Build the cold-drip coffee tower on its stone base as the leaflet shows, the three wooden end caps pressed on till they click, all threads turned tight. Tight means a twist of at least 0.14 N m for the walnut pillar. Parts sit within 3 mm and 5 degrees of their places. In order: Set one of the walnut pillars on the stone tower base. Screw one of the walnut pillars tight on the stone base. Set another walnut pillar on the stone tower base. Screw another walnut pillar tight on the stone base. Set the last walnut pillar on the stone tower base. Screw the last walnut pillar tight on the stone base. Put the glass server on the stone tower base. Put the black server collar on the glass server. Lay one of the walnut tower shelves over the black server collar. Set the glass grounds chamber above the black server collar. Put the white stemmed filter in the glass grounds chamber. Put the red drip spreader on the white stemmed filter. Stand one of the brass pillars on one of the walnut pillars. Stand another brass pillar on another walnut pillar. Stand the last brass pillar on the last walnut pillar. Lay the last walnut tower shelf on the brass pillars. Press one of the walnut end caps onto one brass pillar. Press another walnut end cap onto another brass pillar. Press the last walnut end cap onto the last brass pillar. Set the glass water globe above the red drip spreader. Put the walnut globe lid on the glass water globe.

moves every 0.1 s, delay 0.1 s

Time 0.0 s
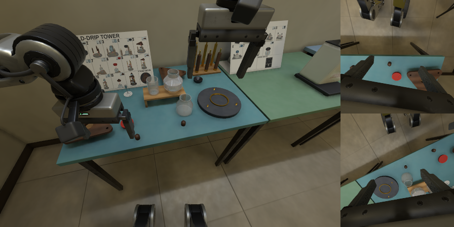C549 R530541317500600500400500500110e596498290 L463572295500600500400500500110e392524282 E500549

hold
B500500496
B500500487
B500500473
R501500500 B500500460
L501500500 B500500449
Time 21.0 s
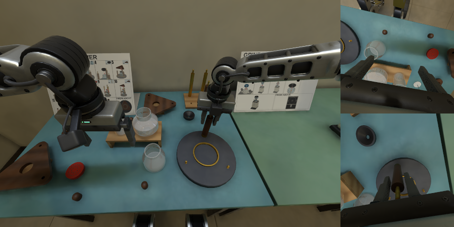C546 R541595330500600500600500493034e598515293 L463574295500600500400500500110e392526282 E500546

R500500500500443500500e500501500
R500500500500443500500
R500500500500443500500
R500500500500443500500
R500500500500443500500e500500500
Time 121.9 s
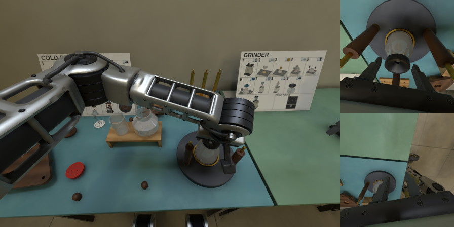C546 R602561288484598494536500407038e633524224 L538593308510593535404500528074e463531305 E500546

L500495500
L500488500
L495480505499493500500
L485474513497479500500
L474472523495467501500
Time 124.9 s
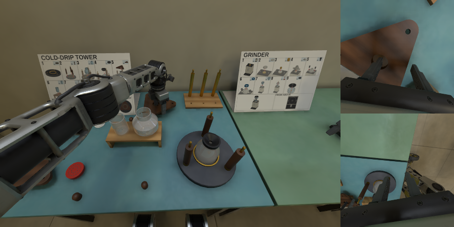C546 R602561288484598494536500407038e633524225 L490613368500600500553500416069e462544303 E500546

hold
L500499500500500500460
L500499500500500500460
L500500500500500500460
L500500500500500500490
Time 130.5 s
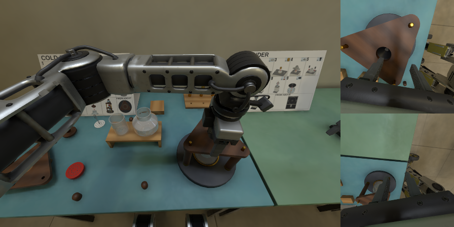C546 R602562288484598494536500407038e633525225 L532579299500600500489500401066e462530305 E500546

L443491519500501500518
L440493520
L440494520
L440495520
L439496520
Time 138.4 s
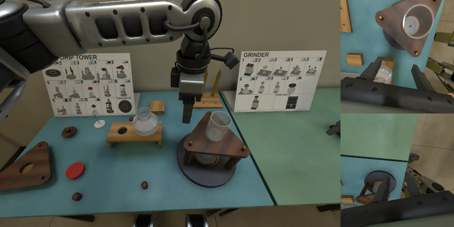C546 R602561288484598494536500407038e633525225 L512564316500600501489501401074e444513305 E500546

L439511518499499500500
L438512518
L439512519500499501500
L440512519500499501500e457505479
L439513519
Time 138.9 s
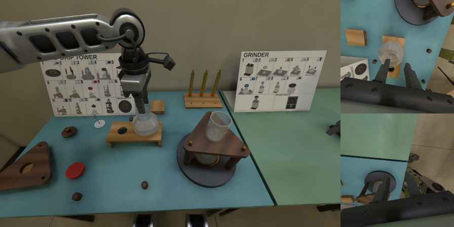C546 R602561288484598494536500407038e633525225 L479570326500600500491500400036e415519298 E500546

L439514519500499500500
L439515520500498501500
L440515520500498501500
L441516521
L442519521500498500500
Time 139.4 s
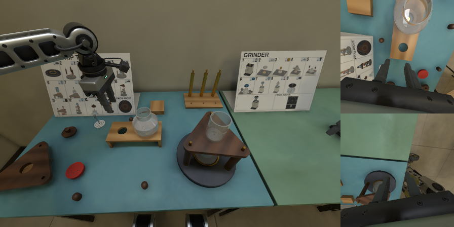C546 R602561288484598494536500407038e633525225 L446578337500600500493500400036e397523286 E500546

L444522522
L448528523501498500500
L454533524501497500500
L467532518500497501500
L482528511500497501500
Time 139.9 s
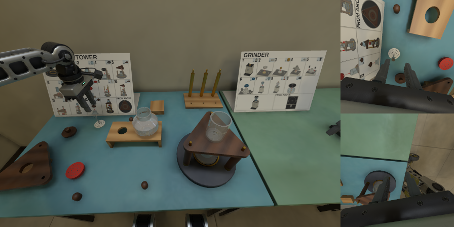C546 R602561288484598494536500407038e633525225 L418592349500600500498500400036e392529282 E500546

L493516505
L499505502501499500500
L501500500
hold
L500502500
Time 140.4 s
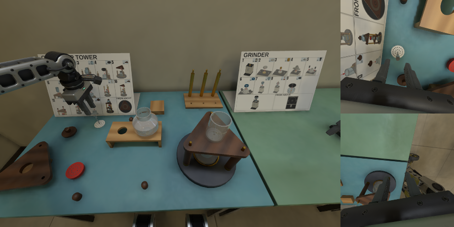C546 R602561288484598494536500407038e633525225 L415598351500600500500500400036e393533283 E500546

L502510500
L503519499e502504502
L502523499
L500520500
L500513500
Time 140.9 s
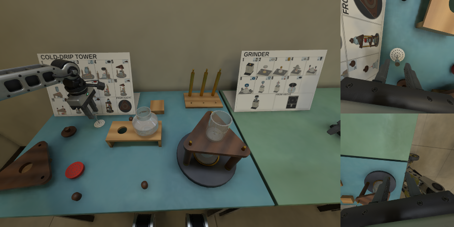C546 R602561288484598494536500407038e633525225 L416605350500600500500500400036e394534283 E500546

hold
L500500500
L500499500500500500464
hold
L500500500
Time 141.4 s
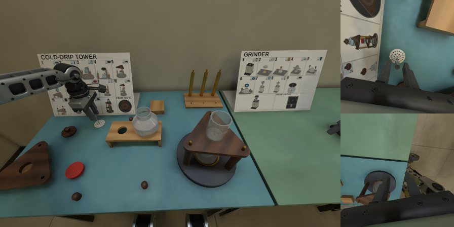C546 R602561288484598494536500407038e633525225 L415607351500600500500500400013e394535284 E500546

hold
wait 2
L503489499
L509476497
L521464494
L532458491
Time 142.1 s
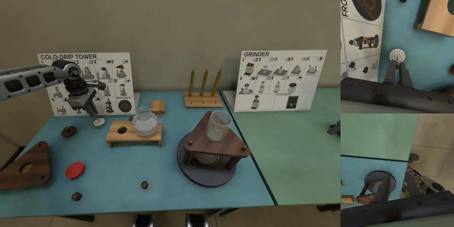C546 R602561288484598494536500407038e633525225 L417603350500600500500500400010e393533283 E500546

L538455489
L541455488
L544457487
L546459486
L548463485e516481513
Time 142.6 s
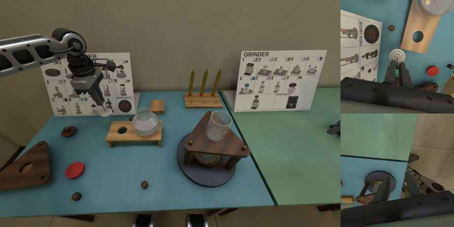C546 R602561288484598494536500407038e633525225 L437579344500600500500500400010e395524285 E500546

L550467484e519480514
L552471482
L554474481
L555476481
L555478481
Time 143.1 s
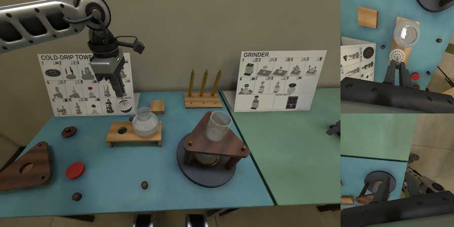C546 R602561288484598494536500407038e633525225 L465562335500600500500500400010e407516293 E500546

L556480480
L556483480
L557484480
L557485479
L557486479
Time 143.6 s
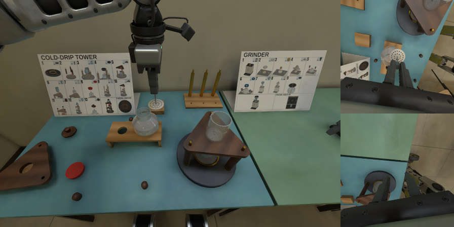C546 R602561288484598494536500407038e633525225 L495552324499600500500500400010e428508301 E500546

L558486479e551485501
L558487479
L556489480
L550493482
L542497485
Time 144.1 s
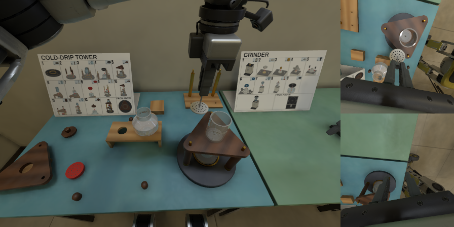C546 R602561288484598494536500407038e633525225 L526545312499600500500500400010e456501301 E500546

L526504491
L511510496
L502509499
hold
hold
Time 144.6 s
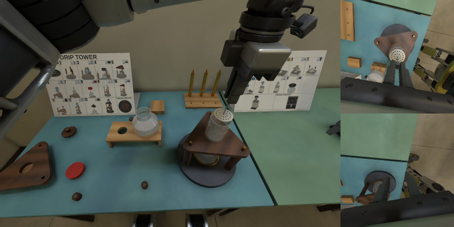C546 R602561288484598494536500407038e633525225 L539547307500600500500500400010e468502299 E500546

hold
L499502501
L500505501
L500511500
L500517500
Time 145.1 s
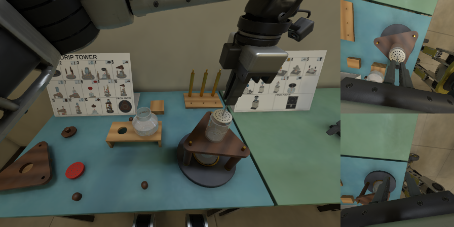C546 R602561288484598494536500407038e633525225 L539548308500600500500500400010e468503299 E500546

L500522500
L500525500
L500527500
L500526500
L500525500
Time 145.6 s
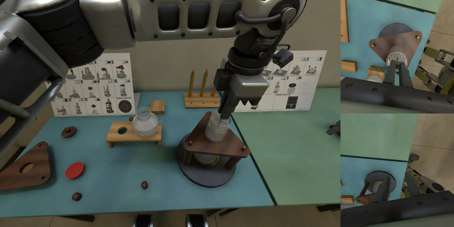C546 R602561288484598494536500407038e633525225 L538561308500600500500500400010e467508301 E500546

L500522499
L500513500
hold
hold
L500501500500500500510
L500501500500500500508
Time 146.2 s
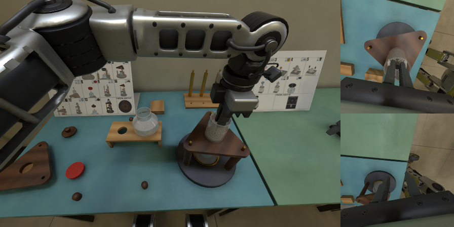C546 R602561288484598494536500407038e633525225 L539568308500600500500500400010e467512302 E500546

hold
hold
L500498500
L500490500
L500481500
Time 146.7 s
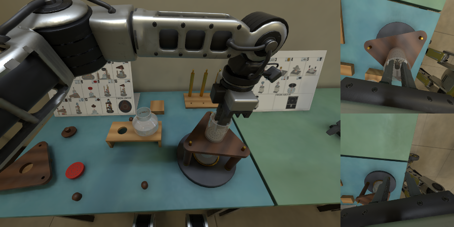C546 R602561288484598494536500407038e633525225 L538568308500600500500500400018e467513302 E500546

L500477500
L498479500
L489486498
L476494497500500500540
L459503496500500500540
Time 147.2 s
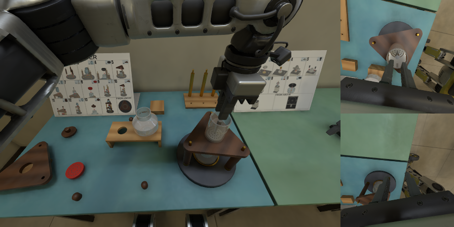C546 R602561288484598494536500407038e633525225 L535558307500600500500500400018e465508302 E500546

L446509495500500500540
L440514494499500500533
L438516493
L438518493
L438518493e441509486
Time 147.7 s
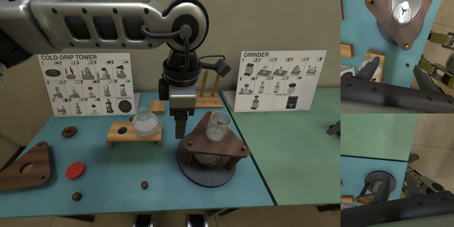C546 R602561288483598494536500407038e633525225 L505564304501600500500500400084e436510304 E500546

L438519493e441510480
L438520493e442513474
L439521493e443516468
L440521492e447516462
L440523492e449516455
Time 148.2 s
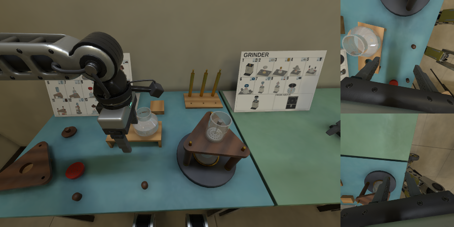C546 R602561288483598494536500407038e633525225 L472575300501600500500500400084e404517291 E500546

L441524493e454516450
L442526492e460516446
L443528492
L444531492
L445533492
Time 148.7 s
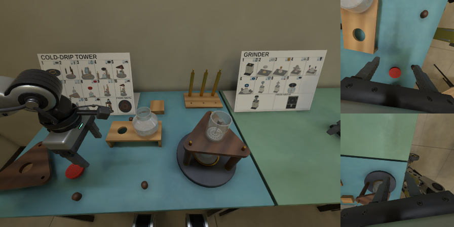C546 R602561288484598494536500407038e633525225 L441589296501600500500500400084e380525264 E500546

L448534493
L452534493
L465531494
L479525497
L491514499
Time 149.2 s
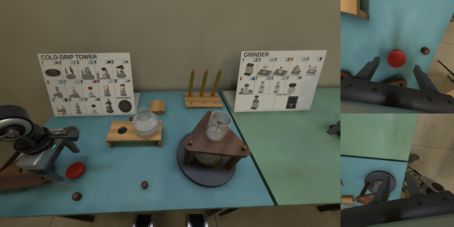C546 R602561288484598494536500407038e633525225 L417606293501600499500499400084e373530240 E500546

L497504500501499501500
hold
L501499500500500500500
hold
hold
L500500500
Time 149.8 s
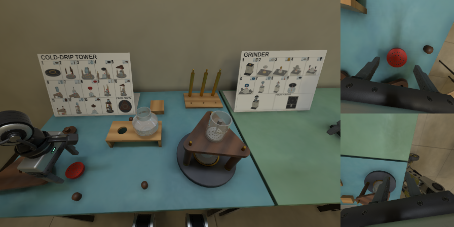C546 R602561288484598494536500407038e633525225 L416608293500600500500500400084e373530239 E500546

hold
L500506500
L501515501
L501522501
L501523501
L500517500
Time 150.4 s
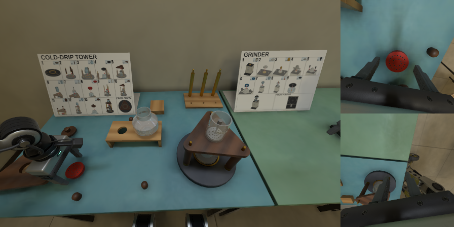C546 R602561288484598494536500407038e633525225 L416615293500600500500500400084e374531242 E500546

L500508500
hold
hold
L500500500500500500469
hold
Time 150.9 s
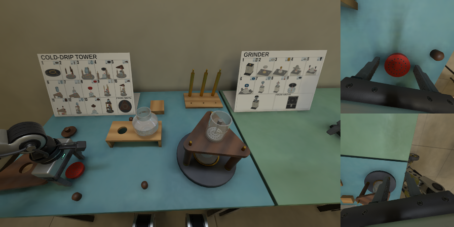C546 R602561288484598494536500407038e633525225 L416619293500600500500500400084e374532244 E500546

hold
hold
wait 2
L504487501
L510474502
L522462504
